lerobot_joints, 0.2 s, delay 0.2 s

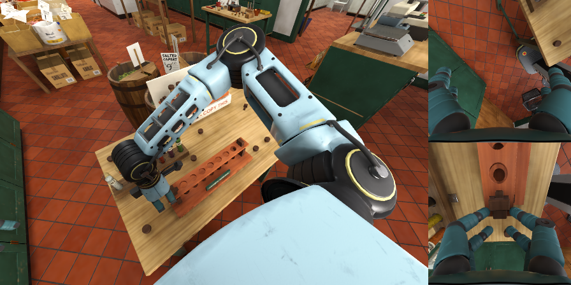R joints 106 20 -116 118 -85 65 95, 341 -25 99, 0 0 -100, -100 2 0, 31, tips 19 -23 131, 19 24 131, -19 19 130, -19 -20 130. L joints 99 68 -85 110 -82 102 -83, 435 298 252, 0 0 -100, -59 -81 0, 112, tips 19 82 121, 19 -82 121, -19 -82 121, -19 81 121. Torso joints 695. Base. Head -39 52. Camera 112 -46 589, 47 -39 -79, -64 -77 0
{"right_j1.pos": 106.4, "right_j2.pos": 19.5, "right_j3.pos": -116.1, "right_j4.pos": 118.2, "right_j5.pos": -85.4, "right_j6.pos": 65.1, "right_j7.pos": 95.0, "right_grip.pos": 28, "right_thumb_x.pos": 18.5, "right_thumb_y.pos": -23.2, "right_thumb_z.pos": 130.9, "right_index_x.pos": 18.6, "right_index_y.pos": 23.9, "right_index_z.pos": 131.1, "right_middle_x.pos": -18.6, "right_middle_y.pos": 19.3, "right_middle_z.pos": 130.0, "right_ring_x.pos": -18.6, "right_ring_y.pos": -19.7, "right_ring_z.pos": 130.1, "left_j1.pos": 99.4, "left_j2.pos": 68.1, "left_j3.pos": -84.8, "left_j4.pos": 110.2, "left_j5.pos": -81.7, "left_j6.pos": 101.7, "left_j7.pos": -82.8, "left_grip.pos": 100, "left_thumb_x.pos": 18.6, "left_thumb_y.pos": 82.3, "left_thumb_z.pos": 121.2, "left_index_x.pos": 18.6, "left_index_y.pos": -82.4, "left_index_z.pos": 121.2, "left_middle_x.pos": -18.6, "left_middle_y.pos": -82.2, "left_middle_z.pos": 121.3, "left_ring_x.pos": -18.6, "left_ring_y.pos": 81.1, "left_ring_z.pos": 121.2, "t1.pos": 695.3, "forward.pos": 0.0, "left.pos": 0.0, "turn_left.pos": 0.0, "pan.pos": -39.5, "tilt.pos": 51.9}

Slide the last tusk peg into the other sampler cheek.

{"right_j1.pos": 107.5, "right_j2.pos": 20.1, "right_j3.pos": -114.9, "right_j4.pos": 118.5, "right_j5.pos": -83.9, "right_j6.pos": 66.2, "right_j7.pos": 94.4, "right_grip.pos": 26, "right_thumb_x.pos": 18.5, "right_thumb_y.pos": -22.9, "right_thumb_z.pos": 130.9, "right_index_x.pos": 18.6, "right_index_y.pos": 23.6, "right_index_z.pos": 131.3, "right_middle_x.pos": -18.6, "right_middle_y.pos": 22.4, "right_middle_z.pos": 130.4, "right_ring_x.pos": -18.6, "right_ring_y.pos": -22.4, "right_ring_z.pos": 130.4, "left_j1.pos": 99.4, "left_j2.pos": 68.1, "left_j3.pos": -84.8, "left_j4.pos": 110.2, "left_j5.pos": -81.7, "left_j6.pos": 101.7, "left_j7.pos": -82.8, "left_grip.pos": 100, "left_thumb_x.pos": 17.9, "left_thumb_y.pos": 82.2, "left_thumb_z.pos": 121.2, "left_index_x.pos": 18.6, "left_index_y.pos": -82.0, "left_index_z.pos": 121.4, "left_middle_x.pos": -18.6, "left_middle_y.pos": -82.5, "left_middle_z.pos": 121.1, "left_ring_x.pos": -18.6, "left_ring_y.pos": 82.4, "left_ring_z.pos": 120.0, "t1.pos": 695.3, "forward.pos": 0.0, "left.pos": -0.1, "turn_left.pos": 0.0, "pan.pos": -39.3, "tilt.pos": 51.9}
